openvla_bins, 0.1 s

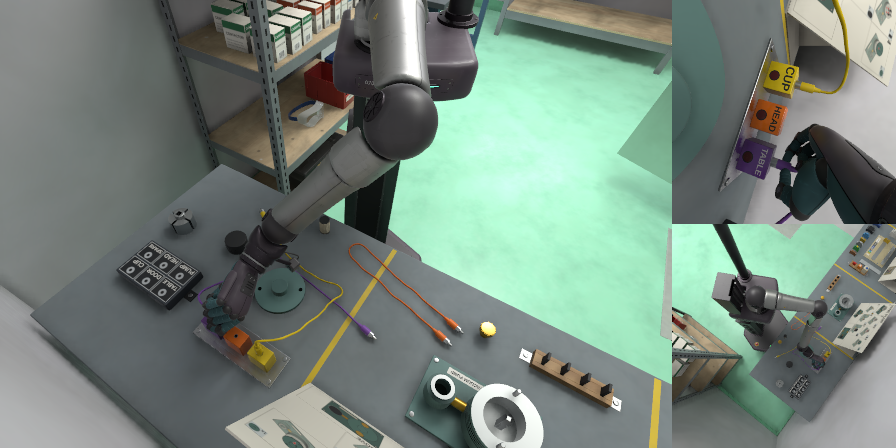R -261 186 733, -87 44 23, 21 74 -63, 0, tips 15 36 105, 18 58 108, 7 45 63, -10 43 56, -22 42 51. Base. Camera 752, 0 -64 -77

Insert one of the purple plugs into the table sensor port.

128 128 128 128 128 128 0 128 128 128 128 128 128 128 128 128 128 128 128 128 128 128 128 128 128
